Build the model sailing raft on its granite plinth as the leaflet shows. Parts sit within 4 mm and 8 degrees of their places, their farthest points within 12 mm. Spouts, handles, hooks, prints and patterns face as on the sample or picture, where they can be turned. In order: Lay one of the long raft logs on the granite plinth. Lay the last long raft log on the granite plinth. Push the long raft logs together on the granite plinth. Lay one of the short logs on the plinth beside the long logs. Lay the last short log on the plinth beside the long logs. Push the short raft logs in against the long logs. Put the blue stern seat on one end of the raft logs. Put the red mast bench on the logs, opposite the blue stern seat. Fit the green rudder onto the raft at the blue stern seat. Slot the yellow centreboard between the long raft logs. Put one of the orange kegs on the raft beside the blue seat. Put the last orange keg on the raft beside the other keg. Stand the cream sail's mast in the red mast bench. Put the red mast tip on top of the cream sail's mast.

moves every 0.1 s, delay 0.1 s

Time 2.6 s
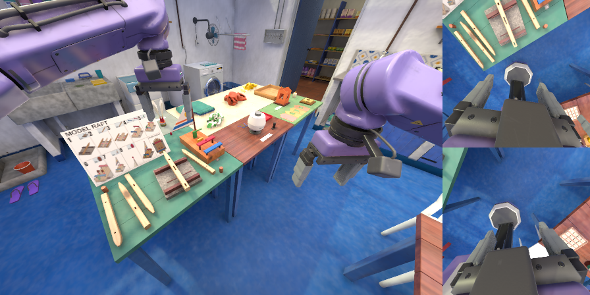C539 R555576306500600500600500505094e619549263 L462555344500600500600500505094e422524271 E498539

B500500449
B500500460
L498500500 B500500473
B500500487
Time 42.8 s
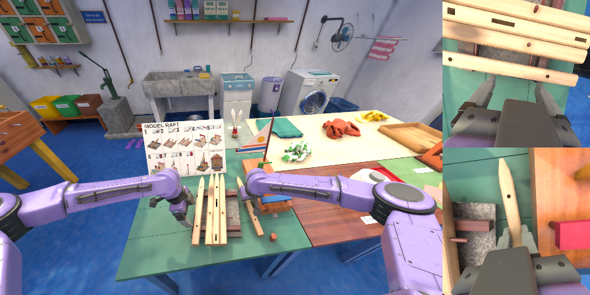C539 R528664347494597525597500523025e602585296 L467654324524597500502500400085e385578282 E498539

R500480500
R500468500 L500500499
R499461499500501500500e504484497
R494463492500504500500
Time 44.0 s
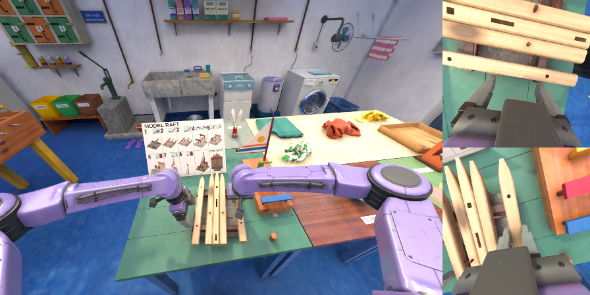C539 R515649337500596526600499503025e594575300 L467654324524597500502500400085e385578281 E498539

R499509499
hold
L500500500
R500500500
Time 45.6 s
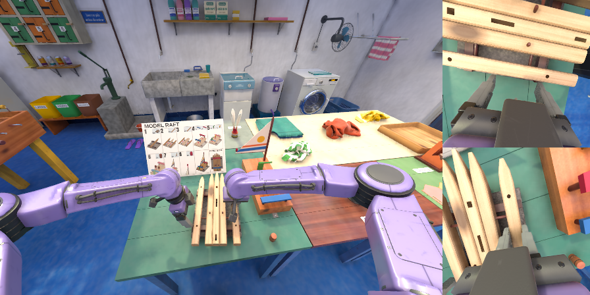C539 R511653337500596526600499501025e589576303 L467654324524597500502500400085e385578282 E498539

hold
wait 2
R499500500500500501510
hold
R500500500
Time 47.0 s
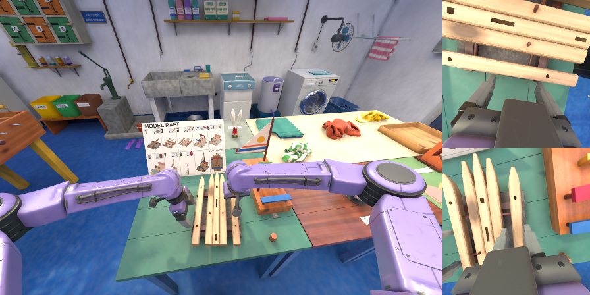C539 R511644337497597524599499517035e592573301 L467654324524597500502500400085e385578282 E498539

R515496497496465498500e521509489
R515500491497466499540e521510488
R513499484497466499540e522511487
R510498479498466500540
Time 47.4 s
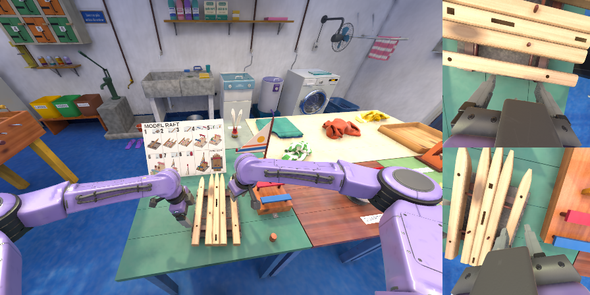C539 R515641336491598517584498554037e598575298 L467654324524597500502500400085e385578281 E498539

R508498477499466501516
R506504477499464502500
R505511480500459502500
R503520484500456503500e512521490
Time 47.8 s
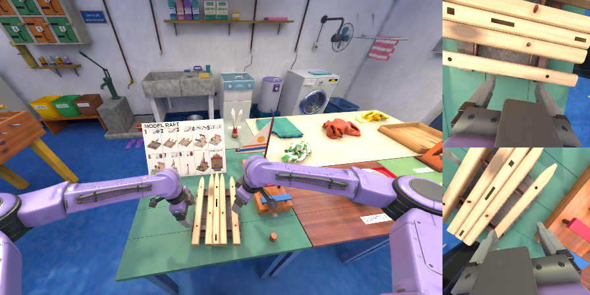C539 R518640329485598511557500582084e604579294 L467654324524597500502500400085e385578282 E498539

R501528490501455504500e509527492
R500531495501461504500
R500530498501473504500
R498523499501485502500 L502500500
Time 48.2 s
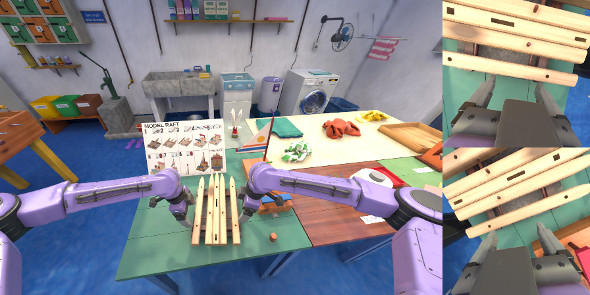C539 R519648325478598502512501599084e607586291 L467654324524597500502500400085e385578282 E498539

R495514499 L504500500
R492505499 L507500500
R490501500 L510500500
R487500500 L512500500
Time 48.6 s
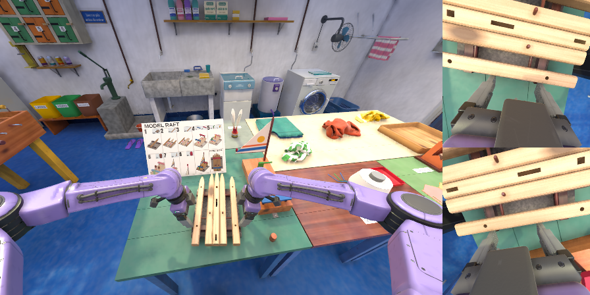C539 R518654325476597500499500600084e607589291 L468654324524597500502500400085e385578282 E498539

R485500500 L513500500
R484500499500500501500 L513500500
R484499499 L513500500
R485499499e490504507 L513499500e508503508
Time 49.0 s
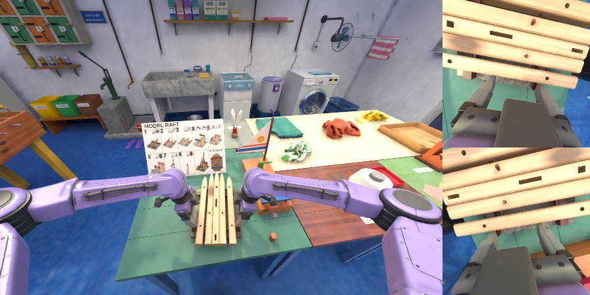C539 R514654325477597500498500600084e604589294 L472654324524597500502500400085e388577285 E498539

R487499500 L512499500
R488499499 L512499499
hold
hold
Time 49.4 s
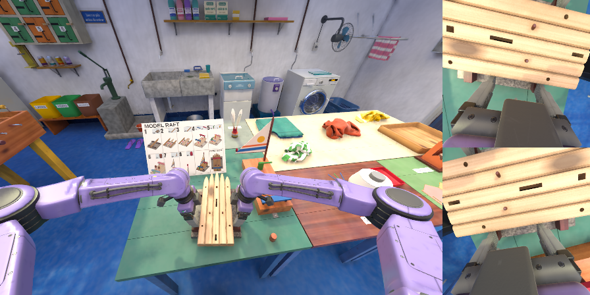C539 R512654325478598500498500600084e602589295 L473654324521598500501500400085e390578286 E498539

hold
R493499499 L506499499
R498498500 L501499499
R503492500 L497494499
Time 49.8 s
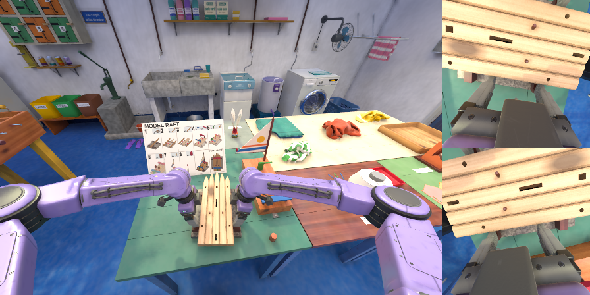C539 R512654325479598500498500600084e601589296 L473654324521598500501500400085e390578287 E498539

R507483500500500503500 L492487499500499496500
R515469502500499499500 L484476499501497496500
R522459505501497496500e511479493 L476468497502493495500
R532462508501497494500e513482490 L468466495502491494500
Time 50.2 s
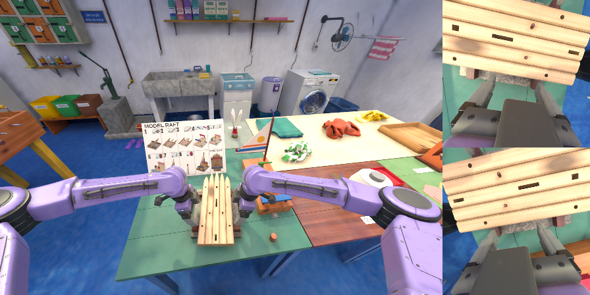C539 R514650326477597500498500600084e604587294 L471651324524597501502500400085e387576284 E498539

R540473510501497493500 L462469493503490494500
R549483513500497493500 L460475493502490494500
R555490516500496492460 L460479494502490494500
R559495518500496492460e518496481 L454477494502489493500
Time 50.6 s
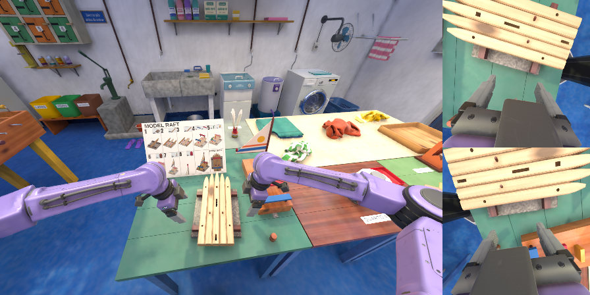C539 R526640329483599500495499600084e609582290 L460640323530595507513503401085e376574270 E498539

R560498518500495491477e517500481 L446474494502488492500
R556501517500496491500 L441472494502487492500
R550504515500496492500 L442473495502488491500
R540507513500496493500 L450477496501489492500
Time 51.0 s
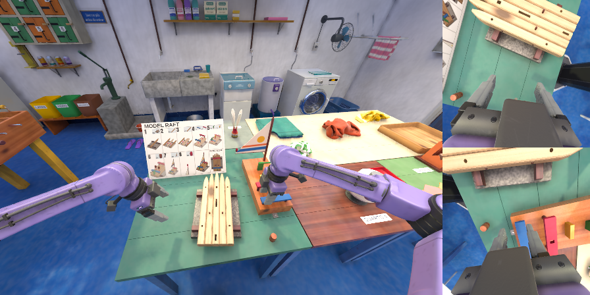C539 R545639335492600500489499599043e615581283 L444632320537592514526504404085e367577251 E498539

R530510510500497494500 L457481498501491493500
R519508507 L457482499500491493500
L456483500501491493500
R503501501 L463491499500491493500
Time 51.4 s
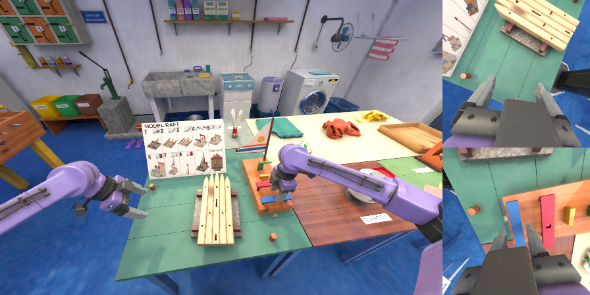C539 R556641338499600499486500599043e617581281 L428625319543588520538503407085e364581235 E498539

L474499499500493494500
L486504499
hold
L498501501500499500500
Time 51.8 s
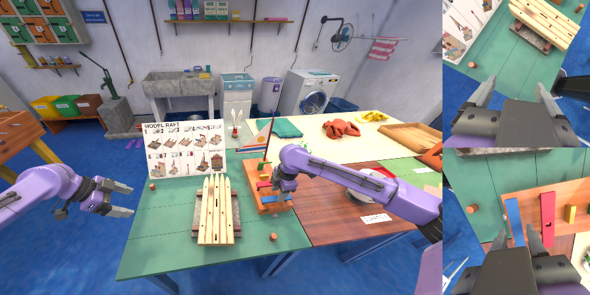C539 R557641339500600500486500599043e618581281 L418624319548585524545500411085e364584227 E498539

L500500500
hold
hold
hold
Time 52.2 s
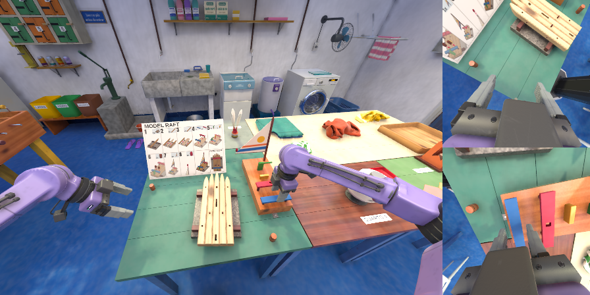C539 R557641339500600500486500599043e617581281 L418624319548584525546500411085e364584227 E498539

R500510500
R500519500
R500525499
R501525500
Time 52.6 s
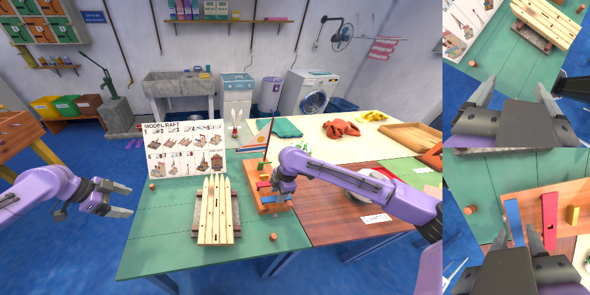C539 R557645339500600500486500599043e617582281 L418624319547585525546500411085e364584227 E498539

R501518499
R500510500501500500500
hold
hold
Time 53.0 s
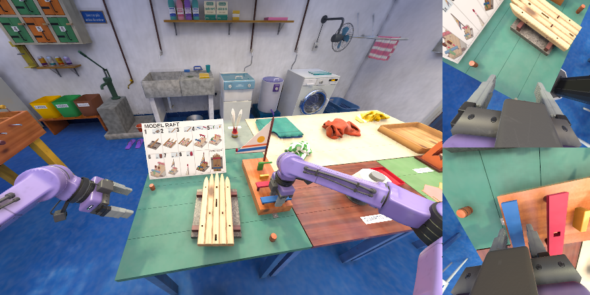C539 R557650339500600500486500599043e617584281 L418624319547585525546500411085e364584226 E498539

hold
R500500500500500500460
R500500500500500500460
R500500500500500500475
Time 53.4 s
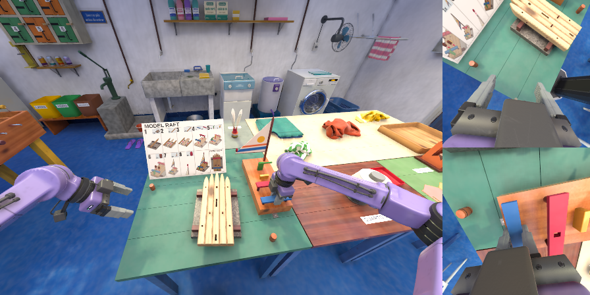C539 R557651339500600500486500599025e617584281 L418624319547585525546500411085e364584227 E498539

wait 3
R500490500e501499499
R499478499e501495499
R493463496500501500500e500491501
R483455491500502500500
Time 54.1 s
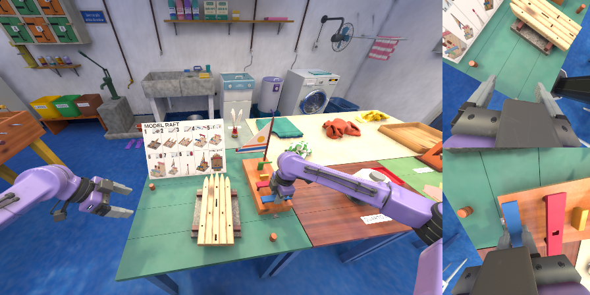C539 R556648339500600500486500599025e617583281 L418624319547585524546500411085e364584226 E498539

R464459481500503500500
R446469472500503500500
R433480465499503500500e473484528
R427487463499504500500e465485533
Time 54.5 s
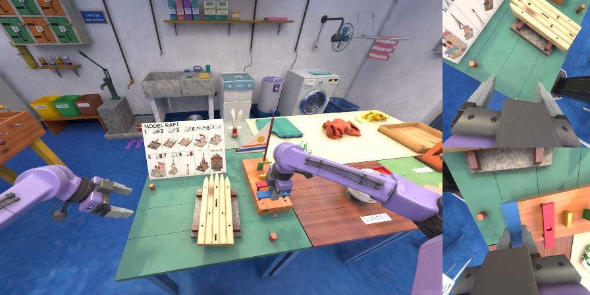C539 R547635334500600501489499599025e615579284 L418624319547585525546500411085e364584227 E498539

R424492464499504500500e458487536
R423496466500504500500e451488537
R422500469500504501500e444489536
R421503471500504501500e437491534
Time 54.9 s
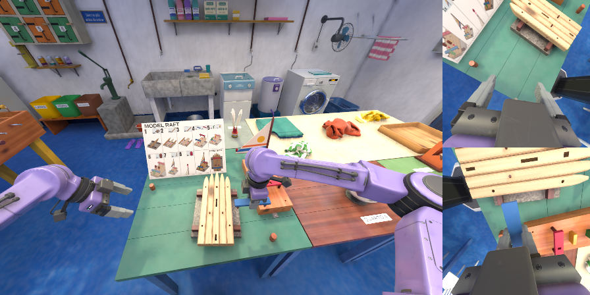C539 R523631322501600500493500600025e602573295 L418624319547585525546500411085e364584227 E498539

R425510474e437495529
R433516477500503501500e441501523
R454523485e458509515
R475525492500502501500e478513508
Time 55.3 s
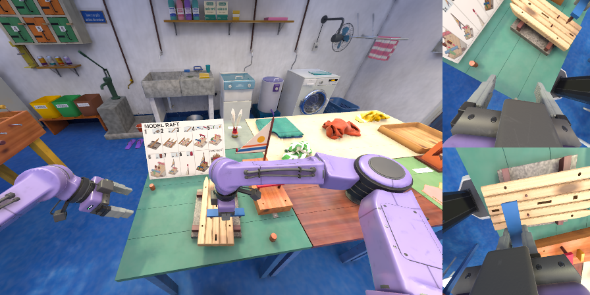C539 R499634313501600500497500600025e582571305 L418624319547585525546500411085e364584227 E498539

R492520497e493512503
Le499498500
R500504500
hold
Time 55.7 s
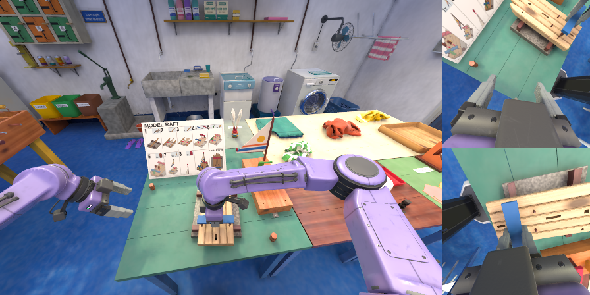C539 R493640311500600500499500600025e576574307 L418623319547585525546500411085e364584226 E498539

hold
hold
hold
hold
